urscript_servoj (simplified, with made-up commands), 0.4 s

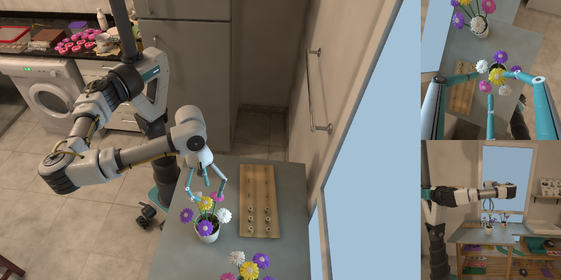R joints 102 51 -88 104 -90 95 35, 519 -189 297, 19 -3 -98, -93 -31 -17, 65, tips 0 -39 199, 34 19 199, -34 19 200. Torso joints 448. Base. Camera 907 -568 1127, -47 50 -73, 76 65 -5
servoj([1.7831, 0.8865, -1.5299, 1.8196, -1.5699, 1.6501, 0.6122])
rq_move(160)
set_thumb([0.000, -0.039, 0.199])
set_index([0.034, 0.019, 0.199])
set_middle([-0.034, 0.019, 0.200])
set_torso([0.448])
set_base([0.000, 0.000, 0.0000])

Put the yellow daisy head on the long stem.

servoj([1.8346, 0.9454, -1.4932, 2.0223, -1.7106, 1.5849, 0.5457])
rq_move(159)
